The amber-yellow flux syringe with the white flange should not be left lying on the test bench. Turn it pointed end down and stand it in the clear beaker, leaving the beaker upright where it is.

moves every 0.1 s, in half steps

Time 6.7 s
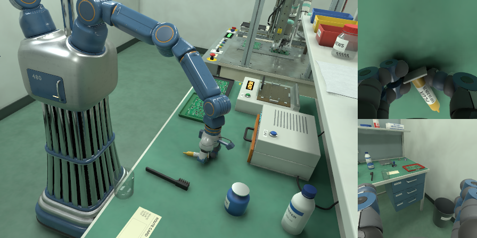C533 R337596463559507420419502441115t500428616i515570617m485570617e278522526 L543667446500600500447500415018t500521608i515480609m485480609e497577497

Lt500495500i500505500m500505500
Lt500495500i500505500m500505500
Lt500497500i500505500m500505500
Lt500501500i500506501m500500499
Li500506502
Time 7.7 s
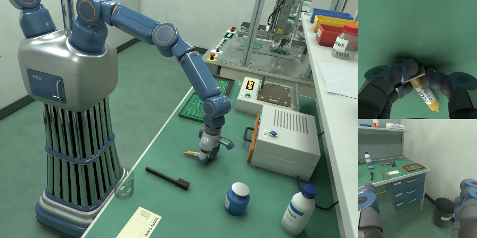C533 R337596463559507420419502441115t500428616i515570617m485570617e278522526 L543667446500600500447500415007t500517607i515491610m484483609e497577496

Lt500495497m500505497
L500494500
L500488500
L500476500
L497464499498500501500m502504498
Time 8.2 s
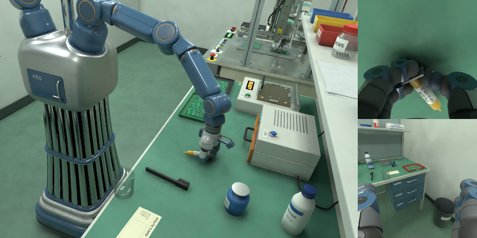C533 R337596463559507420419502441115t500428616i515570617m485570617e278522526 L543664445500600500447500415005t500515606i515492609m484484609e498574497

L492454496494506502500e515458526
L487446492488514502500t500497499e521450535
L481440488484520501500e518442540
L474440481479524501500
L466444476475528502500t500497498i499502500m501505497
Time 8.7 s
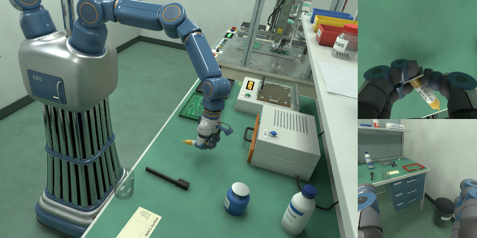C533 R337596464559507420419502441115t500428616i515570617m485570617e279522526 L539650442499599488436490424005t500515607i515492608m484484609e502560506

L463446473475530500500
L460454469474528498500
L455458467473528497500
L452460466473528497500e505478534
L449462463475528494500e505486528
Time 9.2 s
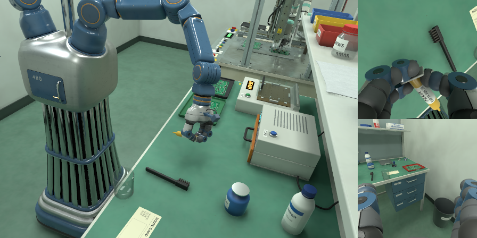C533 R337596463559507420419502441115t500428616i515570617m485570617e278522526 L528638435495594467419477446004t500515607i515493609m484484609e504550516

L446466460475526494500
L441470457472526493500
L440470455471526491500
L437472454473524490500
L437474454473522488500e499498498
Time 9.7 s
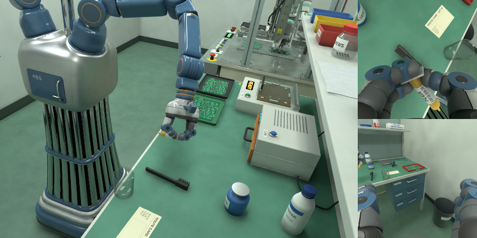C533 R337596464559507420419501441115t500428616i515570617m485570617e278522526 L511628422491583444406474477004t500515607i515493609m484484609e504547519

L435476453472524486500
L436480455472522486500
L437484454473520484500
L437486454473520484500i499502499m502506497
L436488455473520484500
